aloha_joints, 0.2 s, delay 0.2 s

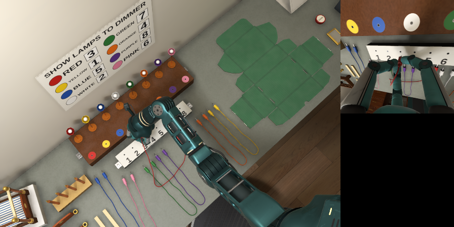R joints 28 40 59 45 -81 124, 592 -150 864, 1 23 -97, -85 -51 -13, 4, tips 0 -6 151, 16 9 152, -5 3 150. Torso joints 680. Base. Camera 352 89 2211, 13 -27 -96, -91 -41 0
[0.486, 0.697, 1.024, 0.791, -1.422, 2.173, 0.02, 0.000, -0.006, 0.151, 0.016, 0.009, 0.152, -0.005, 0.003, 0.150, 0.680, 0.000, 0.000, 0.000]

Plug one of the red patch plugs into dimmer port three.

[0.487, 0.720, 0.945, 0.803, -1.375, 2.156, 0.17, 0.000, 0.015, 0.137, -0.013, -0.008, 0.131, 0.021, -0.012, 0.128, 0.680, 0.000, 0.000, 0.000]
